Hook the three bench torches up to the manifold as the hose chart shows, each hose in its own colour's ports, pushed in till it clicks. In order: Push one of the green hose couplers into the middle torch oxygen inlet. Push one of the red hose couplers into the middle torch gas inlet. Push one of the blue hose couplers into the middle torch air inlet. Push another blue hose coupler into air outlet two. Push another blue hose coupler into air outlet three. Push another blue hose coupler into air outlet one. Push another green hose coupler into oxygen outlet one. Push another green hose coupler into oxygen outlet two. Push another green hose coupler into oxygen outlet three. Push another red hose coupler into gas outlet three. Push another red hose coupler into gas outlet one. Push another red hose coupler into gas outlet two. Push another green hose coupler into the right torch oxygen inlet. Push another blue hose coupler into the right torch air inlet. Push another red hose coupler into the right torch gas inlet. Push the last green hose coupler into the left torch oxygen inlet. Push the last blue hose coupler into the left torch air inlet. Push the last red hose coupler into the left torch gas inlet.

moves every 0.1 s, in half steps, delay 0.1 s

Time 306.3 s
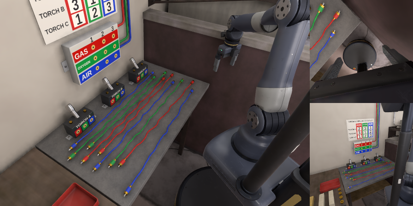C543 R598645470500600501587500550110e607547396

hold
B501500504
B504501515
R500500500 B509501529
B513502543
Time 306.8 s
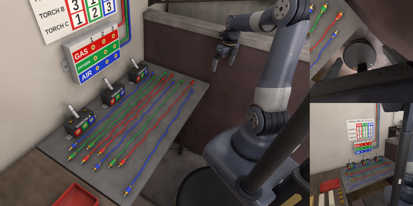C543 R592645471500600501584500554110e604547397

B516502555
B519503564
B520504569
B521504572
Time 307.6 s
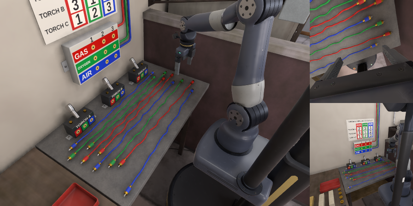C543 R538645464500600500557500582110e577547400

B511502538
B506501523
hold
hold
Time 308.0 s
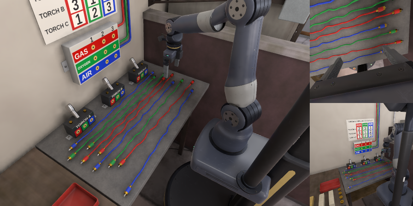C543 R528645460500600500551500586110e572547399

B500500500
E490501
E465504
E433507
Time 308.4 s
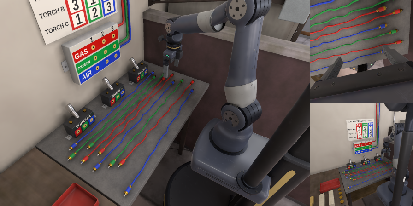C543 R528645460500600500551500586110e572547399

E407509
E400510
E412509
E442506
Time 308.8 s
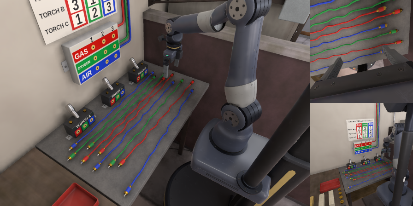C543 R528645460500600500551500586110e572547399

hold
hold
hold
hold
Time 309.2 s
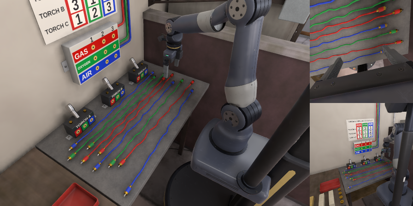C543 R528645460500600500551500586110e572547399

hold
hold
R504504507501510501495
R509510514504522504485
R515516519504534507500
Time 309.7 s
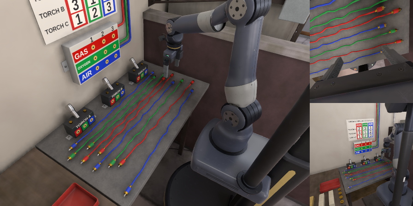C543 R529646461498600502558500582099e572547400

R519522526506542508484
R521528533509548508500
R522528535512554508485
R522528535513556507500
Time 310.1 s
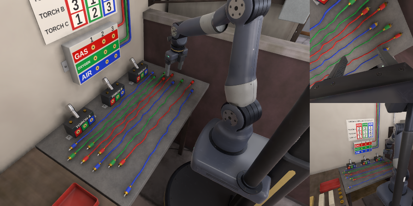C543 R532651467494600508580500560078e573548402

R522530535514556505485
R522530535514554505500
R522530535516554504484
R522530535516556501500
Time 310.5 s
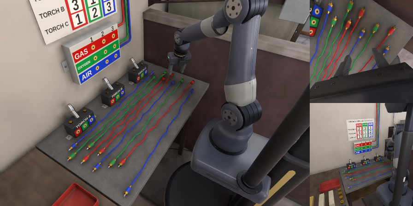C543 R537658475495598520598500522055e572549405

R522530535514556500485
R522528535514554500500
R524530536514554497491
R524534536511550497500
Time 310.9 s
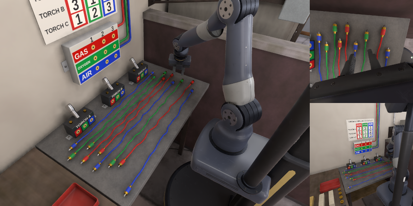C543 R542666484509595531597500475029e567553413

R522538535508542497500
R519534529507530498500
R515530522503518500500
R509518511500508500500
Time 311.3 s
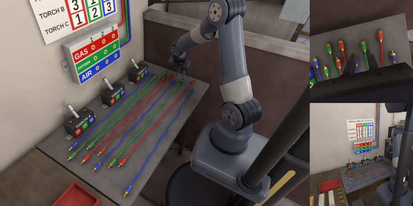C543 R546673491517593532588500452029e564558421

R503504503500502500500
hold
hold
hold
hold
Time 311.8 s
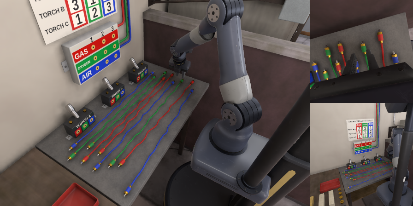C543 R546674491517593531587500451029e564558422

R512526508500504500500
R522550515500506500500
R519554512500506500500
R511546505500504500493
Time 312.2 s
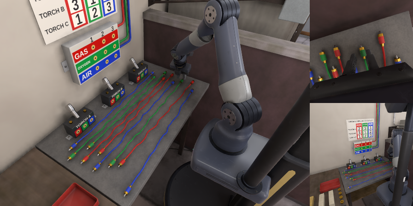C543 R550683494519593531586500448029e562563428

R504530501
R503512500
hold
hold
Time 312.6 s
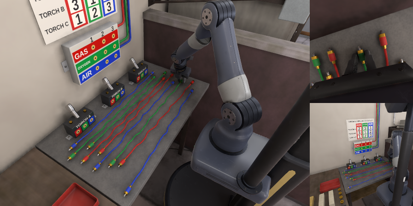C543 R550687494519593531585500448022e561565430

R501502499500500500478
hold
hold
hold
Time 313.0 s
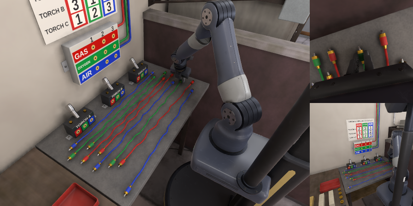C543 R550687494519593531585500448015e561565430

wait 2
R500480497500494500500
R496456493500486500500
R481442491500474500500
R466446490500460500500
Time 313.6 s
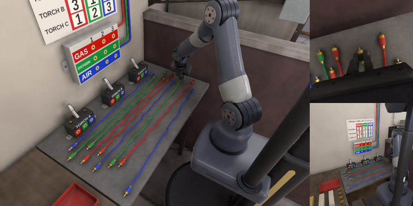C543 R549680493516593532589500455015e563562427

R453462491500450500500
R447478491500444500500
R445488491500442500500
R443488493499442501500
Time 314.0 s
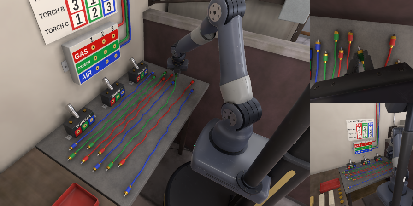C543 R537673491501593536600500497015e564557419

R443488493499442501500
R442488489500442500500
R434488479500442500500
R426490465500442500500
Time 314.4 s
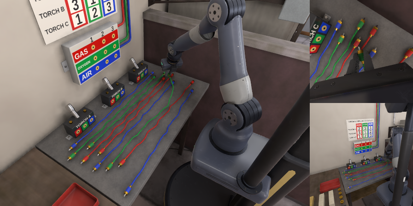C543 R525671489488593534594499535015e563557418

R415496444500448500500
R406500427500454503500
R407502417500462503500
R412504410499470501500
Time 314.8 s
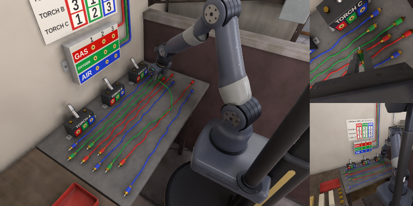C543 R506670476476593527574499567015e559556414

R416506409499476501500
R417508410501480501500
R416510409501482501500
R420512413499482501500
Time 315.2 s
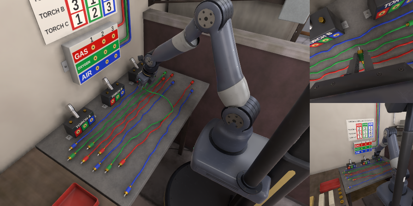C543 R487672456471593523561499579015e551556407

R428524431499484501500
R437538453499488501500
R456542480499492501500
R473534494500494503500
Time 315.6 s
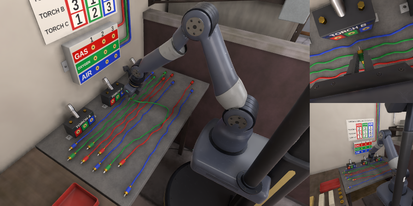C543 R471680442468593519551500586015e538562404

R489518500
R499504501500500500500
hold
hold
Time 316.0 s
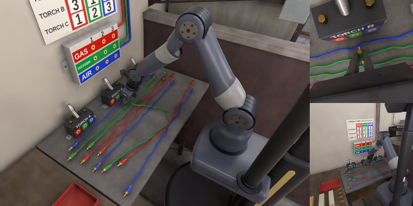C543 R469682442468593519550500586015e536564405

hold
hold
R503498500
R503496500
hold
R503498500
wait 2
R492498506
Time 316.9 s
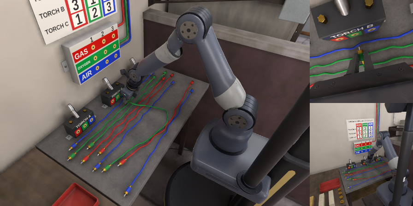C543 R469682442468593519550500586015e537564404

R482496510
R476496513
R479496513
R483498512
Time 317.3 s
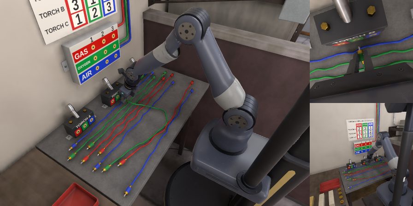C543 R466682444468593519550500586015e535566405

R485498510
R486498509
R485498510
R483498512
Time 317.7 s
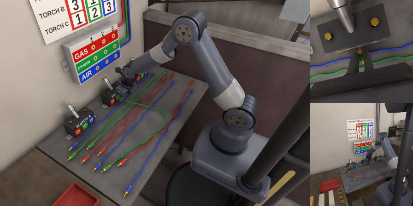C543 R462681446468593519550500586015e533567406

R482498513
R482500513
hold
R496498504
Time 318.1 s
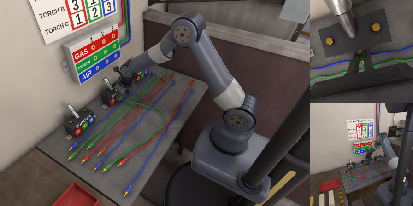C543 R460681447469593518550500586015e532569407

R500498500
R504498498
R507498498
R507498498
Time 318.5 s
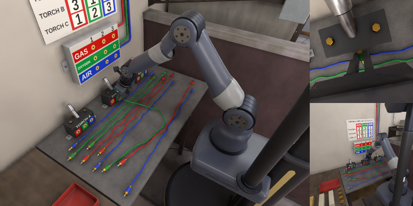C543 R460681447468593519550500586015e532568407

hold
hold
R503498500500500500500
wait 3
R503498500
hold
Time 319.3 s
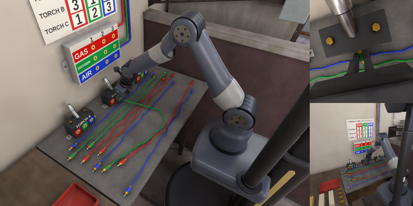C543 R460681447467593519550500587015e532568407

hold
hold
R503498500500500500513
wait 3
R504494498
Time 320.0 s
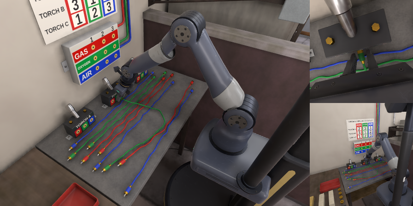C543 R461681447467593519550500587028e532568407

R511474494
R528456494500504500500
R557454507499516499500
R584464525499530499500
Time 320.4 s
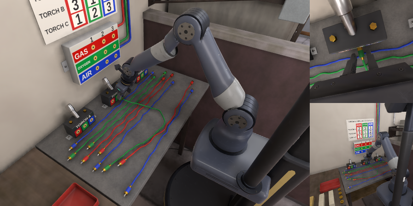C543 R463676446468593519551500586028e536564405

R604478539500542500500
R616490547500548500500
R621496549501550499500
R621496549500552497500
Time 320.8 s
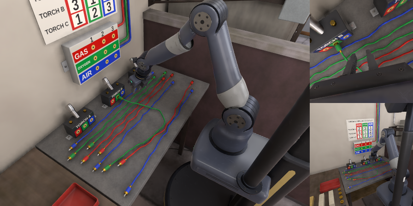C543 R485671454475593527574501568028e548557404

R621496549499552499500
R620496551500550500500
R622498552501552499500
R622496552501552499500
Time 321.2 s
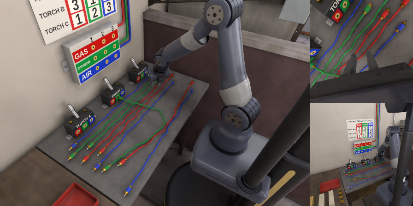C543 R511671465487593534594501535028e558553406

R620496551499552499500
R620496551499552499500
R622498552501552499500
R617500548501550499500
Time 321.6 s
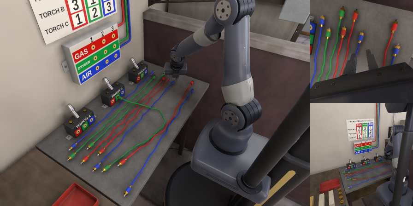C543 R541670478503593536600501491028e569552411

R603508543500544497500
R584520536499538499500
R559528525500528500500
R536528515501518499500
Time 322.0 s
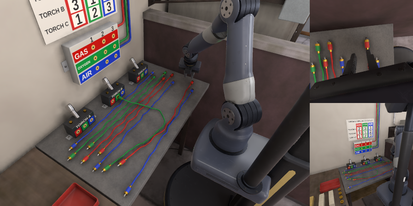C543 R560672486513594533593500463028e572553416

R516516507
hold
hold
hold
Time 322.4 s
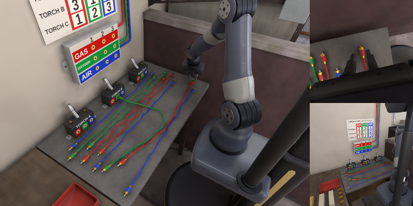C543 R565676488516593532590500456028e572555420

hold
hold
R497500500
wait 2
R501502499500502500500
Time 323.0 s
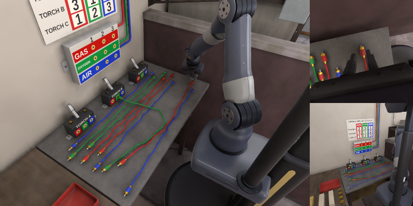C543 R564676489516593532590500456028e572555420

R504520501500506500500
R506538506500508500500
R504542507
R503536503500502500494
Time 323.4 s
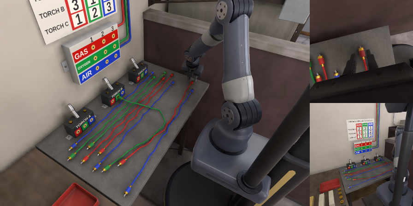C543 R565681489517593532588500452028e571558424

R501522499
R500510497
hold
R500500500
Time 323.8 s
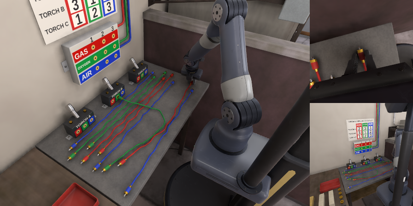C543 R565686490518593531587500452022e570561428

R500500500500500500478
hold
hold
hold
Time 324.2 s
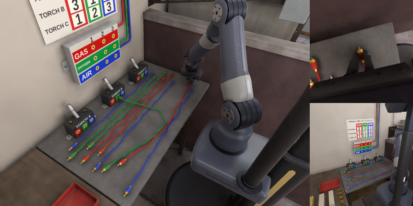C543 R565686490518593531587500452015e569561428

hold
hold
R498476496500496500500
R493450493500488500500
R471434489500474500500
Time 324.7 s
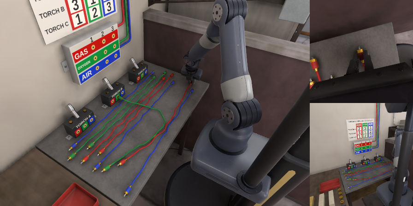C543 R565685489517593532588500453015e570560427

R449432487500460500500
R427438483500450500500
R413448484499444501500
R406454485499442501500
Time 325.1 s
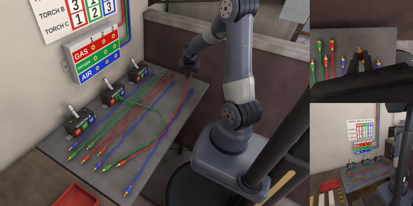C543 R554670486508593535598499479015e571553415

R405458484499440501500
R400462477499440501500
R395466469501442501500
R391480455501446501500
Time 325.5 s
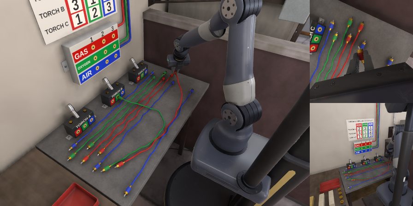C543 R530660481490593535596499529015e569550406

R388492443499450501500
R391504435499456501500
R394514429499462501500
R398524425501468501500
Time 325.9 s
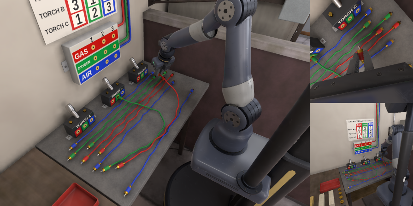C543 R506659468478593529579499561015e562551403

R403530422501474501500
R409532422500478503500
R408534420499478501500
R409536422499478501500
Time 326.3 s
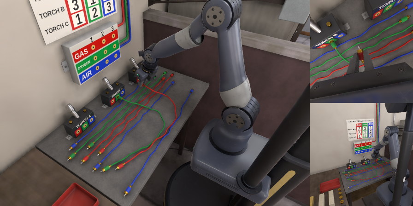C543 R487664453473593526567499574015e554553401

R410538423499478501500
R424544441500482503500
R435552461500486503500
R454548481499490501500
